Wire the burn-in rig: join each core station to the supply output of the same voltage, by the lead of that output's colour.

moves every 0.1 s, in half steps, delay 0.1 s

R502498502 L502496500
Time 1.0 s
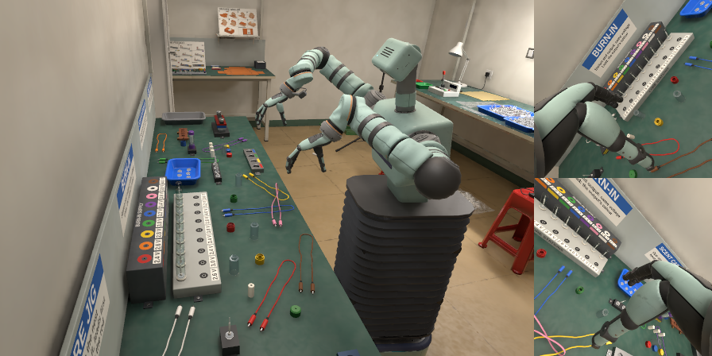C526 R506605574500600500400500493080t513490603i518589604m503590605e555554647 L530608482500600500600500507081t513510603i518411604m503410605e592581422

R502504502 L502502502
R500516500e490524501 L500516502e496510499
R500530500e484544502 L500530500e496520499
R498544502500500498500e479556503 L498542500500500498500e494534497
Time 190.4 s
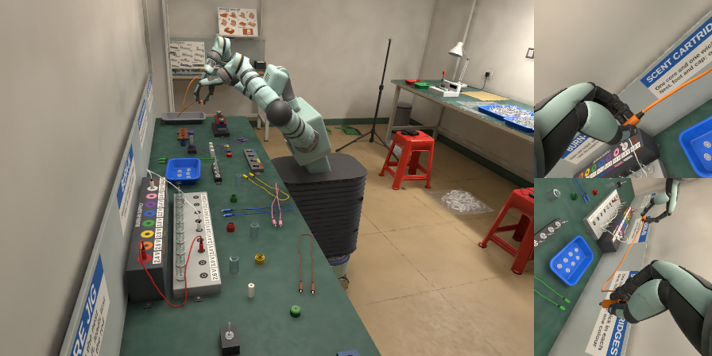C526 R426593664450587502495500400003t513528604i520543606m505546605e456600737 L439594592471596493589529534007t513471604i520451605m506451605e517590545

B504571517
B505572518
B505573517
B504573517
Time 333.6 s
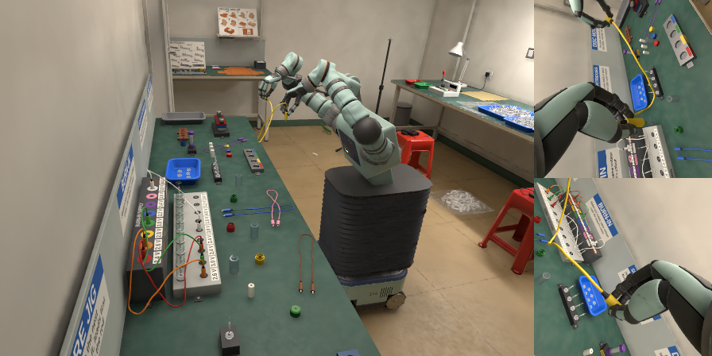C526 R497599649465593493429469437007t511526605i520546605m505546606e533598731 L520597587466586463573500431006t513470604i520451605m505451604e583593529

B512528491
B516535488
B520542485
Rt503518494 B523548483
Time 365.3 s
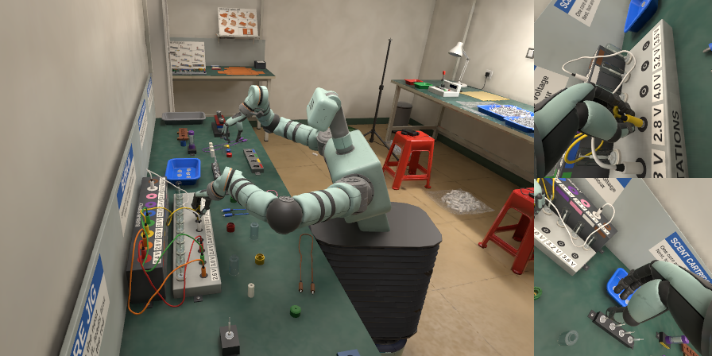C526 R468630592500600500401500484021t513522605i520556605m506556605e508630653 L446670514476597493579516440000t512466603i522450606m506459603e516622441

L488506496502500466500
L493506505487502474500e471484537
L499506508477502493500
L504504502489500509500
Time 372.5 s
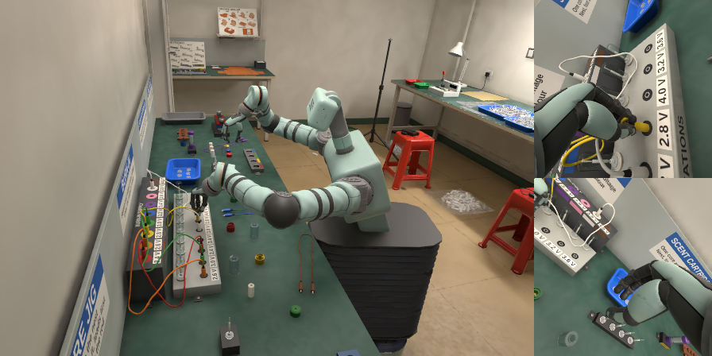C526 R468630592500600500401500484021t513522605i520556605m506556605e508630653 L445668515484598490580507440000t511469605i520459605m505462605e513619445

hold
L504490502i498505498
Lt503486496i498506498m499504498
hold
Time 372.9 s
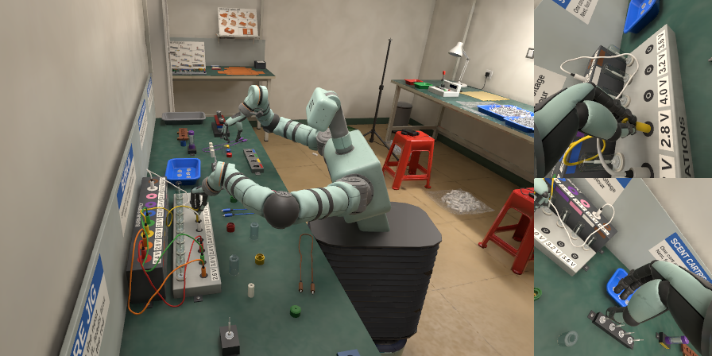C526 R468630592500600500401500484021t513522605i520556605m506556605e509630653 L445667515483598490580507440000t511468605i520459605m505461605e513619445

Lt502488496
Lt502490497i499504499m500501499
Lt502499499i500495501m501492501
Lt502508499i501486501m501483501
Lt501511500i500485500m501481501
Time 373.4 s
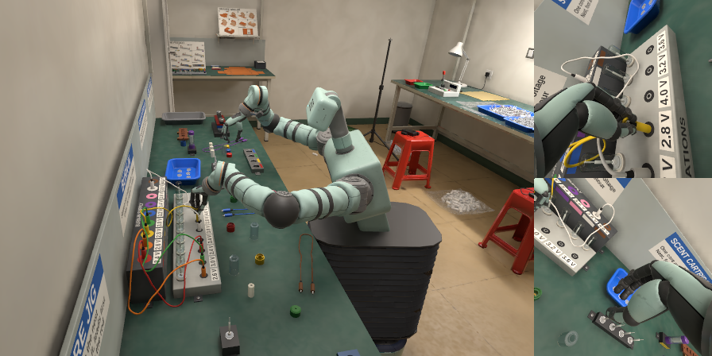C526 R468630592500600500401500484021t513522605i520556605m506556605e509630653 L445667515483598490579508440004t512470605i521454606m506454605e513619445

Lt501511500i499485499m500485500
Lt500506500i499492499m499493500
Li499497500m499498500
hold
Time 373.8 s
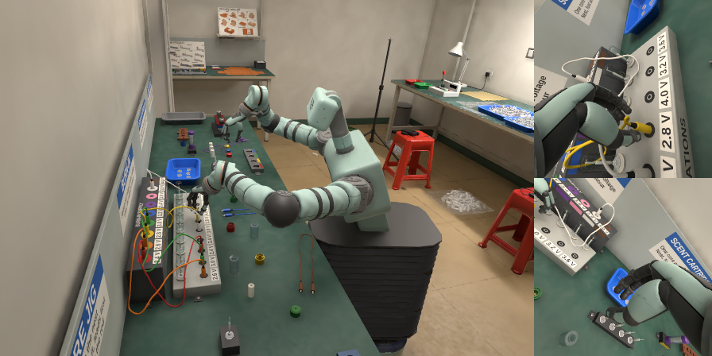C526 R468630592500600500401500484021t513522605i520556605m506556605e509630653 L445667515483598490579507440027t513480605i520441605m505441605e513619445

Lm500501500
hold
L502496500
L504492501
L506480503
L508464503
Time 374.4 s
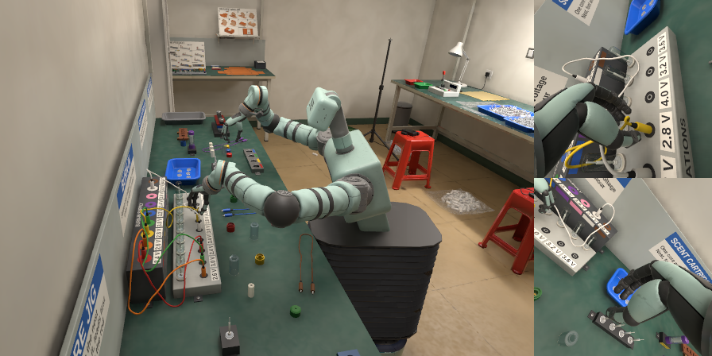C526 R468630592500600500401500484021t513522605i520556605m506556605e509630653 L445665515483598490579507440027t513480605i520441606m505441605e513618445

L513446506
L521428507
L531414510e510458503
L541400511e517448506
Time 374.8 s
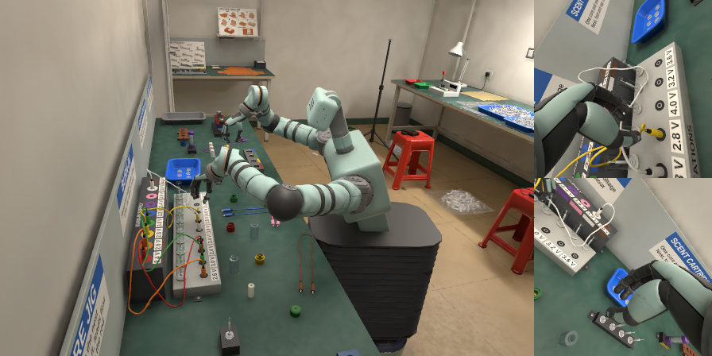C526 R468630592500600500401500484021t513522605i520556605m506556605e509630653 L449651517483598490579508440027t513480605i520441606m505441605e516611445

L547394512e517452506
L545396512
L539410511
L529438508
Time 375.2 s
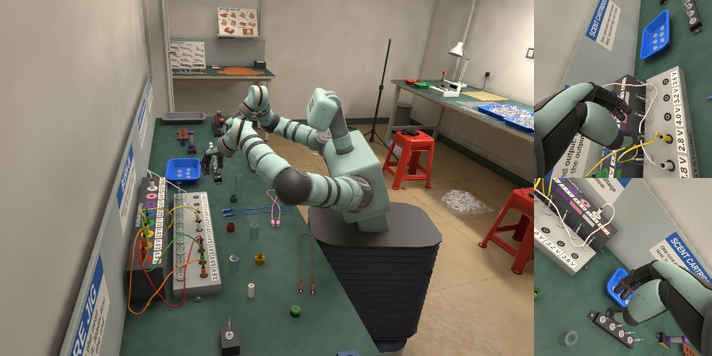C526 R468630592500600500401500484021t513522605i520556605m506556605e508630653 L458629520483598490579508440027t513480605i520441606m505441605e520601446

L518464504
L508484503
hold
hold
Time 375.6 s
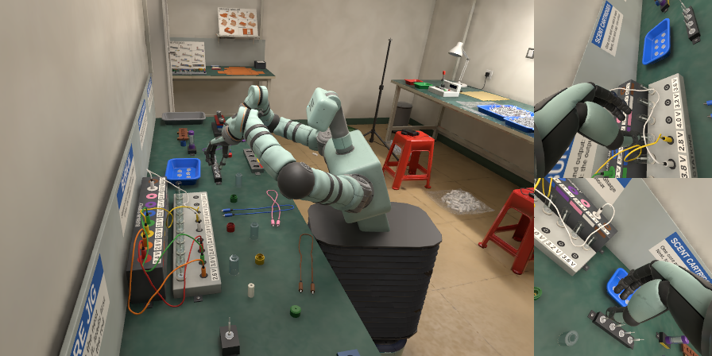C526 R468630592500600500401500484021t513522605i520556605m506556605e508630653 L460625520483598490579507440027t513480605i520441606m505441605e521599447

hold
Re502498502
Re514474516
Re523456523
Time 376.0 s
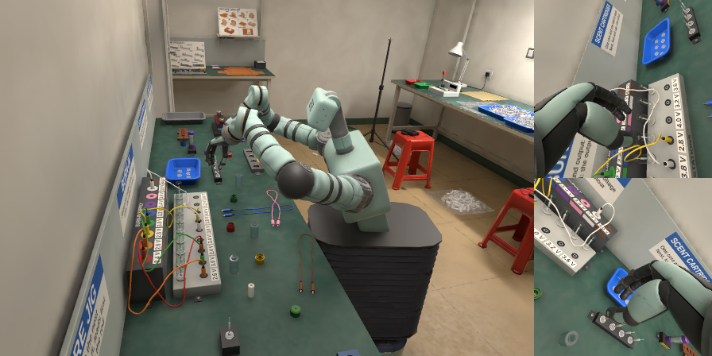C526 R468630592500600500401500484021t513522605i520556605m506556605e510627655 L460625520483598490579507440027t513480605i520441606m505441605e521599447

Re527448522
Re530448520
Re530448516
Re525456511
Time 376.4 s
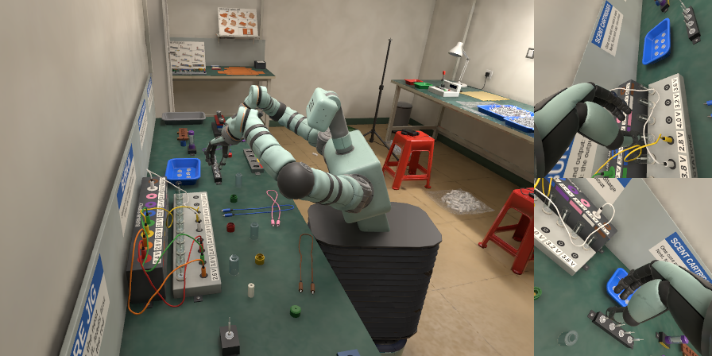C526 R468630592500600500401500484021t513522605i520556605m506556605e517614660 L460625520483598490579507440027t513480605i520441606m505441605e521599447

hold
hold
hold
hold
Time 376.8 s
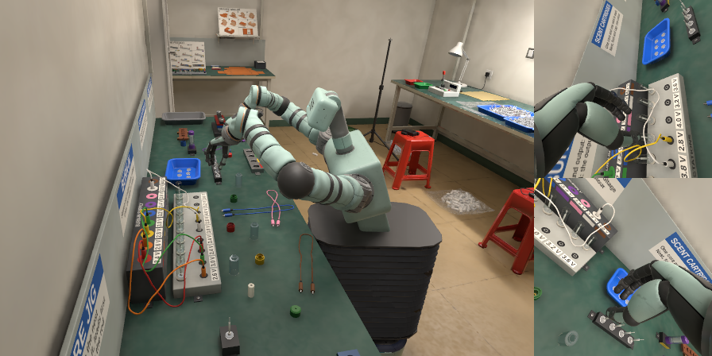C526 R468630592500600500401500484021t513522605i520556605m506556605e519612661 L460625520483598490579507440027t513480605i520441606m505441605e521599447

hold
B501497498
B505490493
B509480485
B513470478
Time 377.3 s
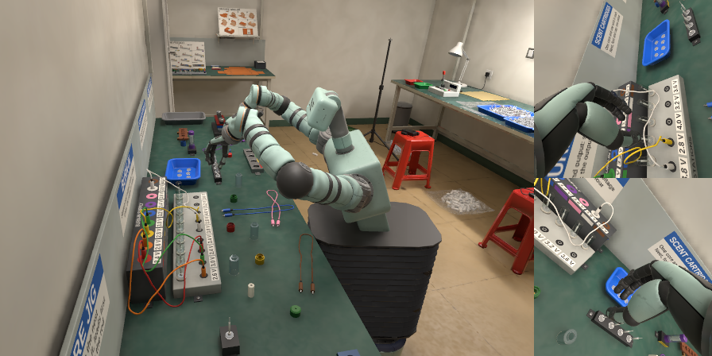C526 R468630596500600500401500485021t513522605i520556605m506556605e520612667 L459625524483598491579508439027t513480605i520441606m505441605e516599453

R498502512 L498498512 B517462472
B520454466
B522448461
B523444458
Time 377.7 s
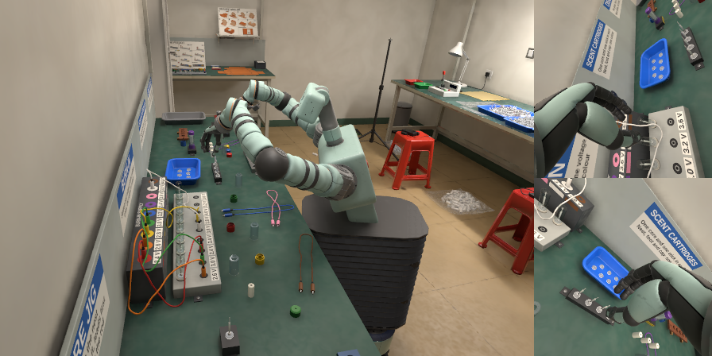C526 R465630628500600500400500495021t513522605i520556605m506556605e524612696 L449625557482598492572507431027t513480605i520441606m505441605e499599483

B524441456
B525439455
B525440456
B524443458
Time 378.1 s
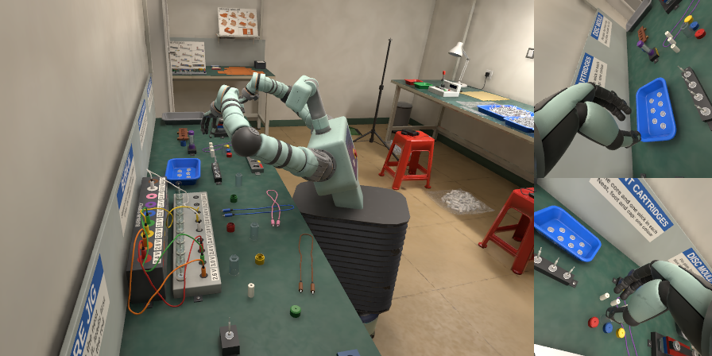C526 R467630674500600500400500508021t513522605i520556605m506556605e535612732 L442625606481598494562507422027t513480605i520441606m505441605e481599525

B522448461
B520453465
B517460470
B513469476
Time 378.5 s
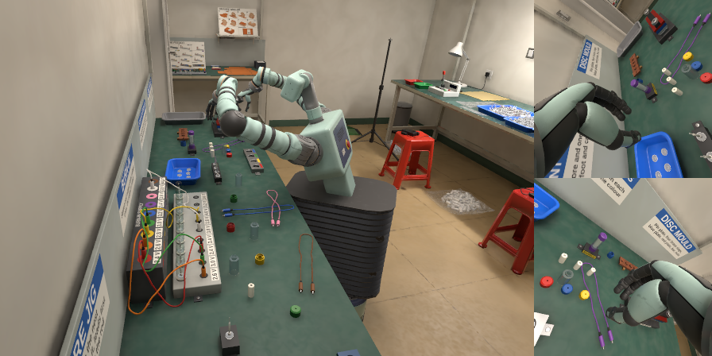C526 R473630712500600500402500520021t513522605i520556605m506556605e547611761 L441625648481598496553507416027t513480605i520441606m505441605e471599560

B509478483
B506488491
hold
hold
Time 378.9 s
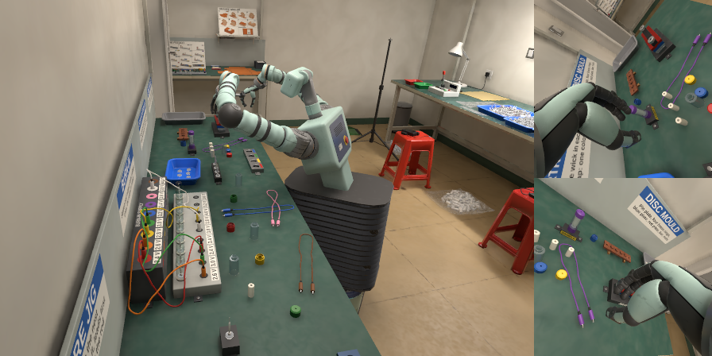C526 R477630726500600500403500524021t513522605i520556605m506556605e551611769 L442625663480598497549507413027t513480605i520441606m505441605e468599571

hold
hold
hold
hold
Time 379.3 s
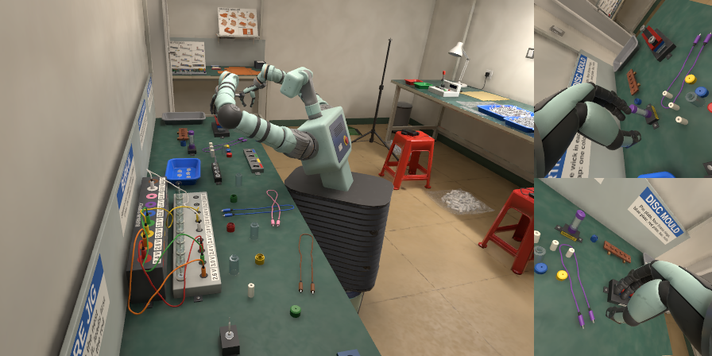C526 R477630725500600500403500524021t513522605i520556605m506556605e551612769 L441625662480598497549507413027t513480605i520441606m505441605e468599571

hold
hold
R500504502500504500500 L499496508503494494500t500502500i500498500m500498500
R499514508500508500500 L495498520504488488500
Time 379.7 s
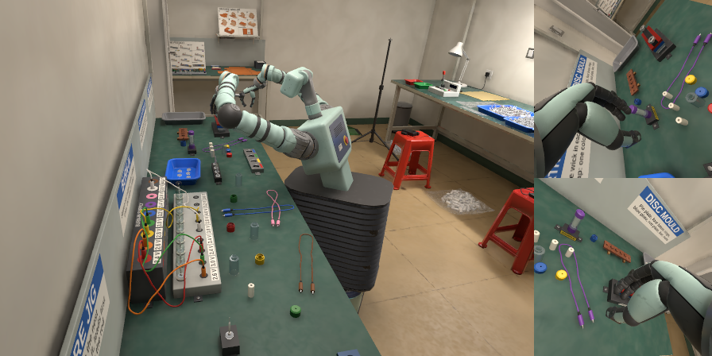C526 R477630725500600500403500524021t513522605i520556605m506556605e551612769 L441625662481598497550507414027t513480605i520441606m505441605e468599572

R496526514502514500500 L491498535506478481500
R494534517502518500500 L488496549509470473500
R493540521500520500500 L485498557512466467500
R493544523500522498500 L484498559512464465500
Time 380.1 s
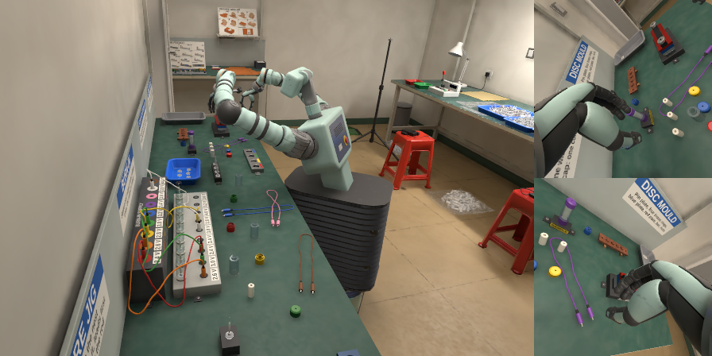C526 R475638729500600501406500535021t513522605i520556605m506556605e551614769 L439625672499600501566501425030t513482605i520439606m505440605e466597583

R491544521502524498500 L484498559512464465500
R491542521502524500500 L485498557514462468500
R491544521502522500500 L485500557514462468500
R491544521502522500500 L487498557514464466500
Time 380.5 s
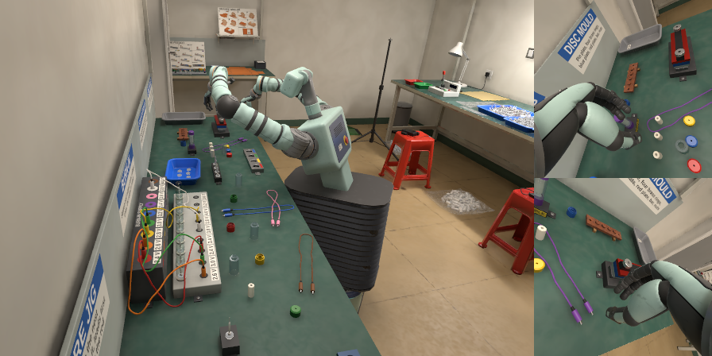C526 R473648734501600501414500551021t513522605i520556605m506556605e549617770 L436625685524596514583487446030t513482605i520439606m505440605e465596597

R491544521502524500500 L487500557512464465500
R491544521502524498500 L485500557512464467500
R494542519502522498500 L487500555512464469500
R494536517502520500500 L490500549512466471500
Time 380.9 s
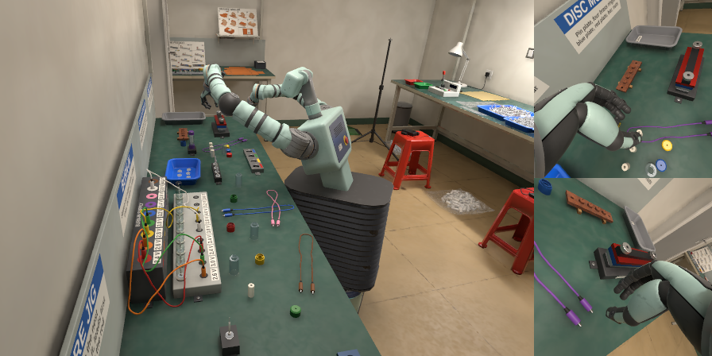C526 R470659739503600502425501566021t513522605i520556605m506556605e546620769 L433625699542585531589468468030t513482605i520439606m505440605e466598612

R494526513502514500500 L493500535509474477500
R497516508500510500500 L495500520508484485500
R500506502 L499498508505492495500
hold
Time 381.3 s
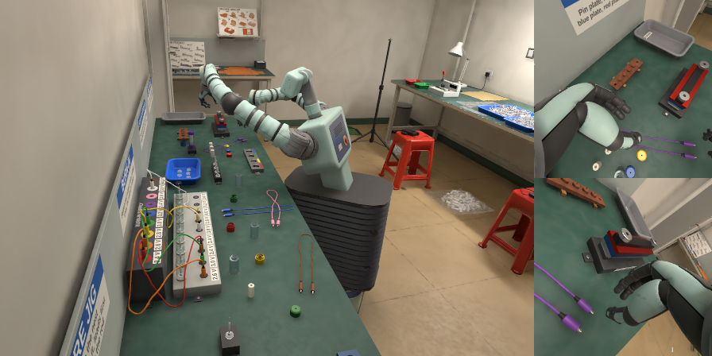C526 R469665743503600502432500573021t513522605i520556605m506556605e545622769 L431626707549576544587455481030t513482605i520439606m505440605e467600619

hold
hold
hold
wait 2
R501494496 L503496494
